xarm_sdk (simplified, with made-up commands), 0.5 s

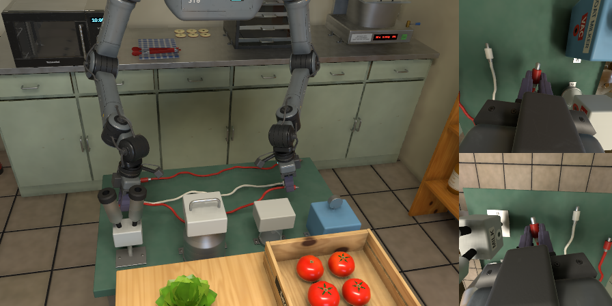R 373 -335 105, 7 -24 -97, -98 -22 -1, 16. L 360 217 104, 6 24 -97, 99 -16 2, 16. Base. Camera 1336 -236 966, -80 19 -57, 20 98 5
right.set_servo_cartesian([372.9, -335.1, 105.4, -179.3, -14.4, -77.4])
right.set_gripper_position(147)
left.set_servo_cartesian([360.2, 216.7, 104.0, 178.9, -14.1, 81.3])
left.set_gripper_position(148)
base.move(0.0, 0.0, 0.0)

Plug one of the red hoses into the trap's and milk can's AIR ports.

right.set_servo_cartesian([346.9, -262.0, 167.9, -176.9, -13.6, -51.7])
right.set_gripper_position(0)
left.set_servo_cartesian([340.6, 176.5, 157.3, 176.3, -13.3, 54.3])
left.set_gripper_position(0)
base.move(0.0, 0.1, 0.0)
